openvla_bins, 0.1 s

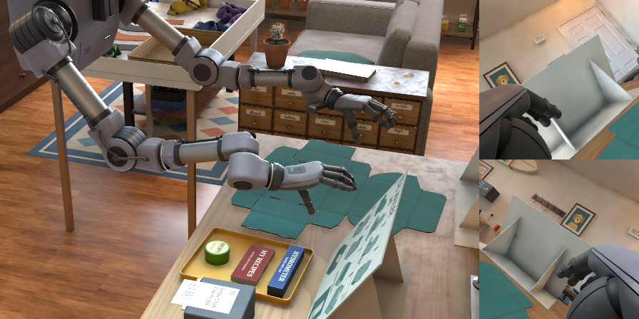R 214 86 1689, 65 65 40, 76 -60 -25, 96, tips 15 -12 123, 26 105 124, 5 106 125, -16 106 122, -40 102 103. L 376 -75 2010, 53 85 1, -62 38 69, 96, tips 15 12 123, 26 -105 124, 5 -106 125, -16 -106 122, -40 -102 103. Base. Camera 1781, 2 -89 -46

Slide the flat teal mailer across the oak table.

128 135 132 128 128 128 255 128 128 128 128 128 128 128 128 128 128 128 128 128 128 128 128 135 132 128 129 128 255 128 128 128 128 128 128 128 128 128 128 128 128 128 128 128 128 128 128
